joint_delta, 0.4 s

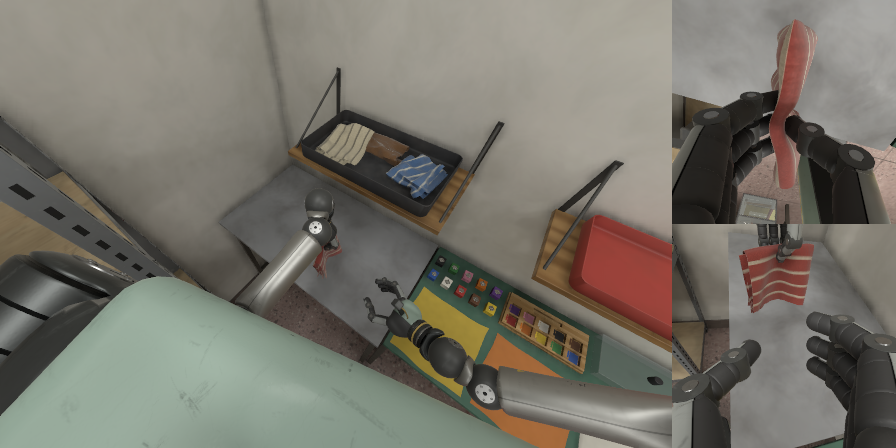R joints 50 43 -124 112 34 -15 119, 388 16 226, 47 77 -43, 88 -40 25, 40, tips 0 -30 145, 23 28 147, 0 28 147, -23 28 147. L joints 6 7 -14 99 34 -104 69, 490 228 196, 3 0 -100, -2 -100 0, 2, tips 0 9 143, 23 -8 145, 0 -11 146, -23 -8 145. Torso joints 937. Base. Head 23 54. Camera 121 28 913, 53 23 -81, 39 -92 0

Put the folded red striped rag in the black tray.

R500500500500500500500501t500500499i500500499m500500500r500501500 L489500505542550496571498t500495498i500502499m500505498r500502499 B500500500 E499500
